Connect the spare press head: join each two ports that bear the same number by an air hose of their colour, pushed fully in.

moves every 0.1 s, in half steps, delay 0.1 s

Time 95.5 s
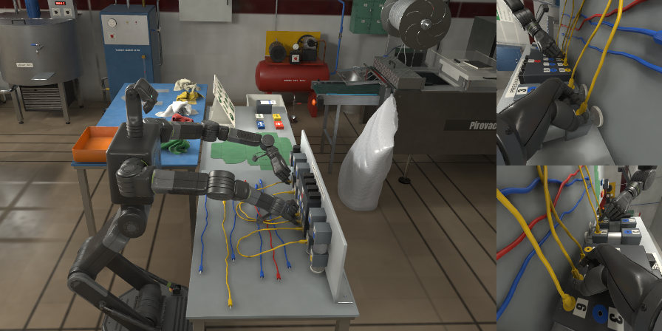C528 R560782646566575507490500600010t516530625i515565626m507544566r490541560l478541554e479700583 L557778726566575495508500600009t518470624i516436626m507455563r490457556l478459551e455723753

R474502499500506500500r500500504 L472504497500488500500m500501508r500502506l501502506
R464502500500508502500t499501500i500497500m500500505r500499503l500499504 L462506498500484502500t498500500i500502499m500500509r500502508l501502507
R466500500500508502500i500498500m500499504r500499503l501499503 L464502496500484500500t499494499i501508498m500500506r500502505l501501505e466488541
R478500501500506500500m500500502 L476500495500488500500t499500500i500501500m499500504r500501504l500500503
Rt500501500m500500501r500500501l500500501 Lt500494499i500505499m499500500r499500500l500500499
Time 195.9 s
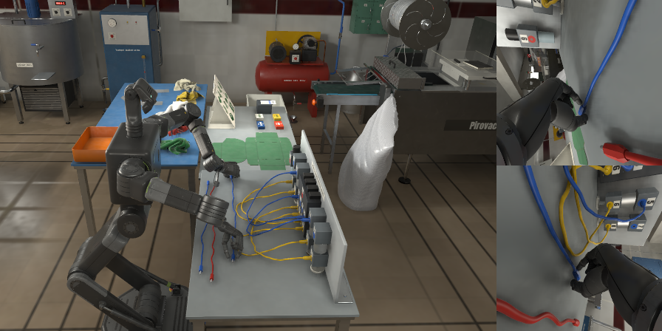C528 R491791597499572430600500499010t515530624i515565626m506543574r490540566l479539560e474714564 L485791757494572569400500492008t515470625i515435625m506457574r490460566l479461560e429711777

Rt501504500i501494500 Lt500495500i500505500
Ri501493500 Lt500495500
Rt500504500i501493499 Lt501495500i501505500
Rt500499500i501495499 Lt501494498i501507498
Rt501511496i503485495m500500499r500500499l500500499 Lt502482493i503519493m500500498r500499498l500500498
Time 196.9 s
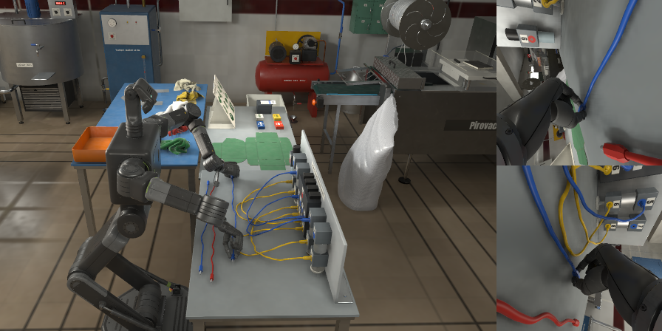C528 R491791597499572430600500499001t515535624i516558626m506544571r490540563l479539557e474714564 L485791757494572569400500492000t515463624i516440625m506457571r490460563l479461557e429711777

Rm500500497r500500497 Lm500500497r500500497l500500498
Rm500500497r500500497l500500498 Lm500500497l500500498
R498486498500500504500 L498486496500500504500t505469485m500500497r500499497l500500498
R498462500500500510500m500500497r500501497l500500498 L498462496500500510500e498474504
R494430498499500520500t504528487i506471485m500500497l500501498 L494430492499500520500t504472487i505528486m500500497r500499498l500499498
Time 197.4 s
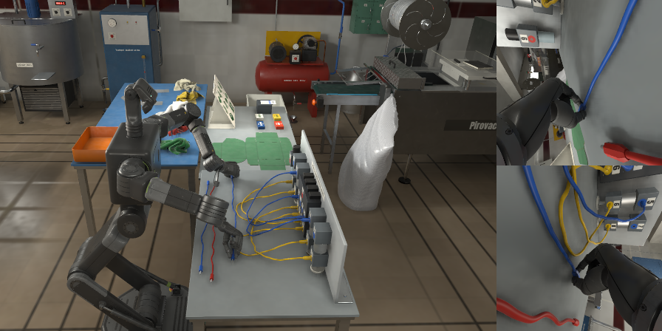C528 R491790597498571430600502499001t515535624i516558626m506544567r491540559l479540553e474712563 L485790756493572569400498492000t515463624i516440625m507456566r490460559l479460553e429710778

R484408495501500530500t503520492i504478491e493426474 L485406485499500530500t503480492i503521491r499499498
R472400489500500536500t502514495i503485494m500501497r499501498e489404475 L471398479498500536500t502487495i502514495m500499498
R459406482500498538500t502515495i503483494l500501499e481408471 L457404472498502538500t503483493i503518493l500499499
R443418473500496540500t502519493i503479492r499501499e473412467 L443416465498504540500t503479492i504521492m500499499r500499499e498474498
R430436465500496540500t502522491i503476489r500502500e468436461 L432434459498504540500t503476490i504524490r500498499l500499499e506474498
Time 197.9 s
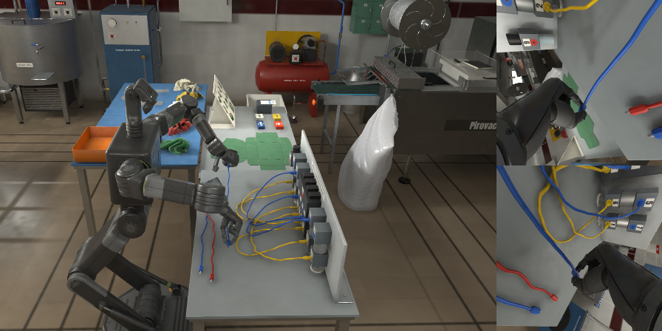C528 R484768594480568430596529500002t516535624i517559626m506545562r490542556l478541551e470691555 L478768752474569568404471493001t515464624i516440625m507456563r490458556l478459551e426700779

R428452463500498536500t503526489i504473487e466458456 L428452459498504538500t504473488i505527487
R433468467501498530500t504528487i503470485 L435466465499502530500t504471486i503530484
R455482476501498520500t506531485i503468483 L455480476499502520500t506470485i502531483
R479492487t506529487i505472486 L479492487i504531484
R494498496t504521492i504479491r500500499 L494498496t507476490i503524489
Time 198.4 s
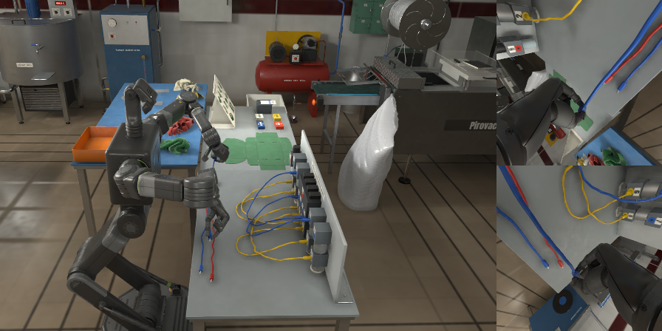C528 R469758587465562430585552504002t515535624i516558626m506545562r490543556l478542551e463685547 L463758744461561568414448497000t513463623i517440625m507455562r490457556l478458551e427696778

Rt502514495i502485494 Lt507484495i502516494m500499499
L500500500500498500500t506486496i501514495
hold
Lt502485495m500500501
hold
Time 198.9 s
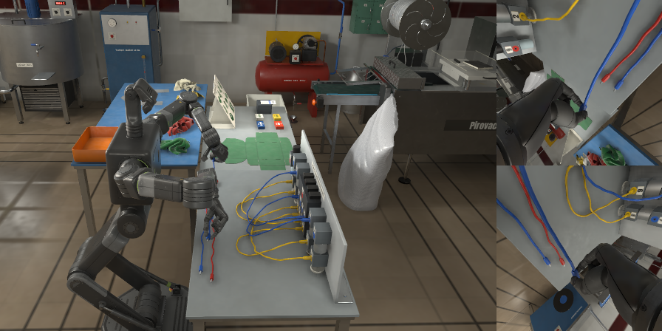C528 R469758587465562430585552503002t517535624i516559626m506545562r490543555l478542550e463686547 L463759744460561568415448496002t517464625i516440625m507454561r490457556l478458551e428696778

hold
hold
R513490513502494496500 L514490495498506496500
R529482525506486490500 L530482491496514490500
R548474540509476484500 L549474488493524484500t500485495
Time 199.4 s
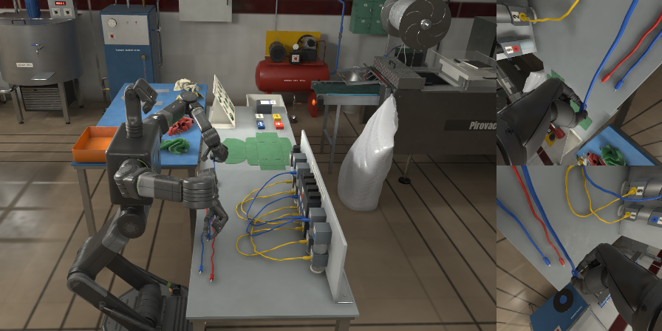C528 R470758588466562429586552504002t517535624i516559626m506545562r490543555l478542550e464685547 L464758744461562568414449498002t517464624i516440625m507454562r490457556l478458551e428696778

R560472549511470480500 L561470487491530482500
R566470555511466480500 L567468485489534479500
R568472557513466481500e505484516 L569468485489534479500
R568474555513464481500t500514495e503486516 L569468485489536479500t500482493i503517493
R566474555513464481500t500518494i503481493r499500500e502488510 L569470485491536480500t501478491i504521491
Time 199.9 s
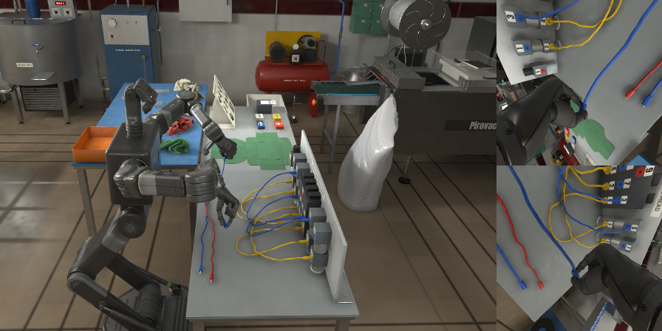C528 R487751602497572431588535533002t517535624i516559626m506545562r490543555l478542550e466681553 L482751740492572569410465526002t517464624i516440625m507454562r490457556l478458551e424695780

R566476555513464483500t500521492i504478491e502496506 L567472487491534482500t501475489i504524489
R566480555513464483500t501524490i505475489e502500504 L567474485489536481500t502473488i505527488
R564482555513464483500t502527488i505472487 L567474485489536483500t503470486i504530485
R564486555513464485500t503530486i506470484 L565476487489536483500t506470485i502531483e486502505
R562488555511464486500t503531485i507468483 L563478487491536484500t509470486e490500504
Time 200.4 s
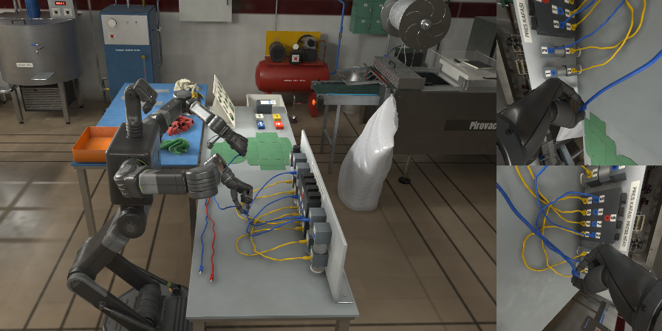C528 R504747615526577441578519559002t516535624i516558626m506545562r489543556l478542550e466680554 L499745737521576561418480553000t512462624i517440625m507454563r490457556l478458551e421695781

R564492555511462486500i506468483 L563482485491538486500t509470485i505531484e494496502
R562500557511460488500 L563486485491540488500e502498498
R560504557510460490500 L563486485490540490500e508498496
R556510557510460492500 L559490485492540492500e514502495
R553516558508460494500 L557494485494540494500
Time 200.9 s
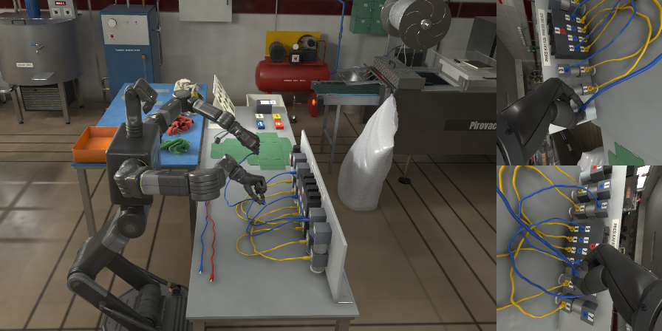C528 R521746631550577460556507583001t516536624i516558626m506545562r489543556l478542550e468684556 L516742733547577544438493578000t513463624i517440625m507454563r490457556l478458551e421695781

R551526558506458496500 L553498484494540498500
R549532558504458500500 L551502484496540500500t509470485
R550540556504458502500e520516541 L551506486498540500500
R552542554504460502500e522508551 L553510486498540500500t509473487i504528486
R548542546504468502500e520502553 L551512486498534500500t509471486i505529485
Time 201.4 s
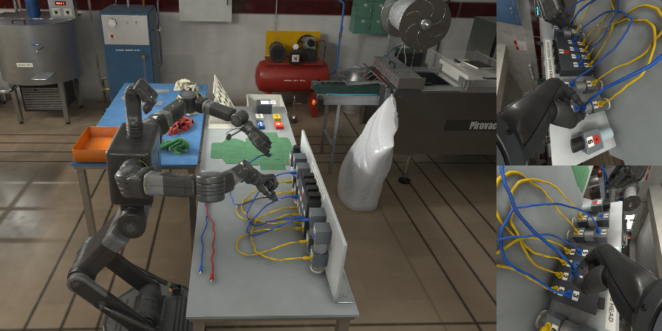C528 R536754649562577485520502598001t516536624i516558626m506545562r489543556l478542550e474689565 L533742729560577520471498596001t514463624i517440625m507454563r490457556l478458551e431696776

R546538538504474500500e517506557 L549516486498528500500t507469485i505530484
R545532530502478500500e516518549 L547514488498524500500
R545528524502482500500 L546516490498522498500t502477490i504523490
R545528520502486500500t502528488i505471486 L546520492500516498500t501485495i503515495m500500499
R536522512502490498500t503531485i506468483 L538518496500510500500t500486495i501513495
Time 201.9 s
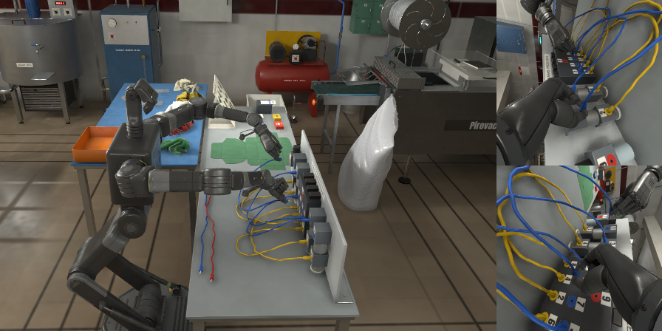C528 R549763658563578500500501600001t516536624i516558626m506545562r489543556l478542550e478695577 L546747726563578504493500600001t518464624i518440625m507454563r490457556l478458551e444703769

R520516503 L524510497i500514494
R508506498 L510504498i501514495
Rt502523490i504475489
Rt500515495i502483494r500501499l500501500
R498496500t500514495i502485494
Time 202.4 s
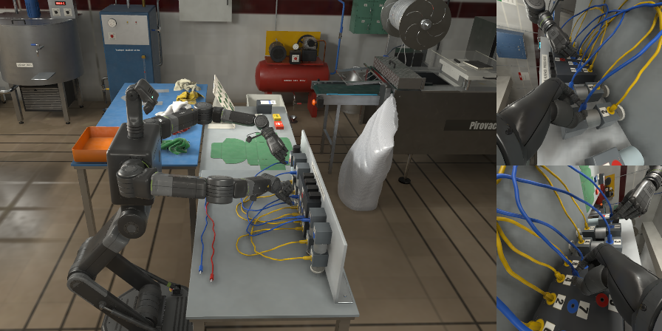C528 R553766659563578502497500600002t516535624i516559626m506545562r489543556l478542550e478701578 L551750726563578502496500600002t517464624i516440625m507454562r490457556l478458551e447705766

hold
R498498498t501514495r500500501
hold
hold
Lt500487496m500500501
hold
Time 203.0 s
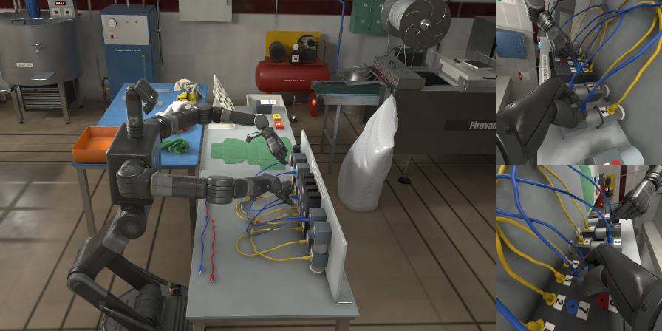C528 R553766660563578502497500600002t515535624i516559625m506545562r490544556l478543550e479701578 L551750726563578502496500600002t517464624i516440625m507454562r490457556l478458551e447705766

R496496498
hold
hold
hold
R506498498500498500500 L506498500502506500500t500486495
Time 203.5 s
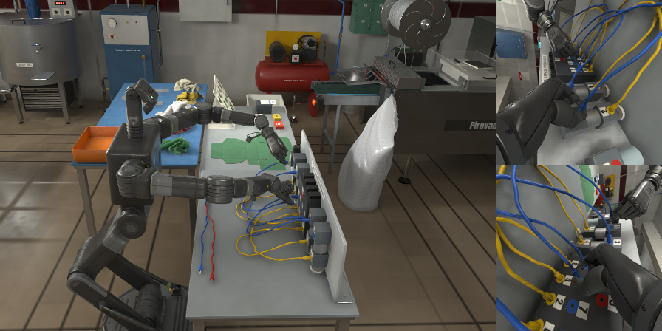C528 R553766659563578502497500600002t515535624i516559625m506545562r490544556l478543550e478701578 L551750726563578502496500600002t517464624i516440625m507454562r490457556l478458551e447705766

R512500499500496500500 L514498501500510500500
R514500497 L516500499500508500500
R512500497 L514500499500504500500
R510496498 L510496498
R508498498 L508494498
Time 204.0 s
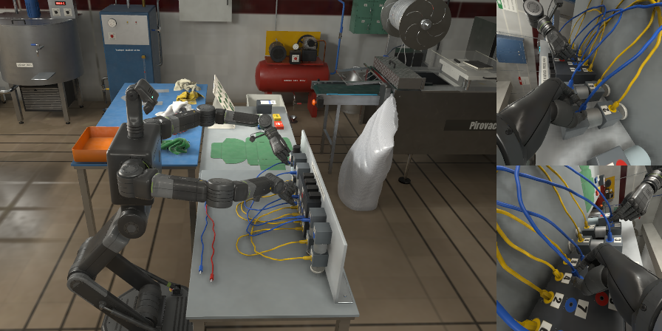C528 R557766659563578503495500600002t515535624i516559625m506545562r490544556l478543550e479705579 L554750726563578499501500600002t516464624i516440625m507454562r490457556l478458551e451706762

R512496497500498500500 L510496498500502500500
R516496493500496500500 L514496501500504500500t501485494i503517494
R518498493500496498500t501518493i503482493l500499500 L518498501500504498500t501481493i504520492
R520498493500498498500t501521492i504479491 L520498501500502498500t500478491i504523490
Rt501524490i505475489 Lt500476489i504526488
